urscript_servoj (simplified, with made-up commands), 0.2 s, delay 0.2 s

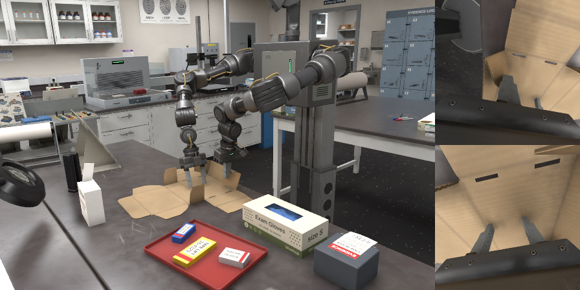R joints 78 12 -117 77 -45 2 64, 529 -63 17, -1 26 -97, -100 -5 0, 60. L joints 79 10 -109 99 -62 -13 86, 440 34 62, 0 -16 -99, 100 2 0, 0. Torso joints 939. Base. Camera 1174 1160 582, -50 -82 -28, -84 53 -4
right: servoj([1.3688, 0.2044, -2.0477, 1.3485, -0.7902, 0.0317, 1.1155])
right: rq_move(116)
left: servoj([1.3744, 0.1808, -1.8952, 1.7201, -1.0780, -0.2353, 1.5075])
left: rq_move(255)
set_torso([0.939])
set_base([0.000, 0.000, 0.0000])

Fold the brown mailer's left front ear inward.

right: servoj([1.3573, 0.1984, -2.0534, 1.3271, -0.7825, 0.0360, 1.1049])
left: servoj([1.3564, 0.1512, -1.9190, 1.7228, -1.0466, -0.2609, 1.5319])
set_base([0.000, 0.000, -0.0001])
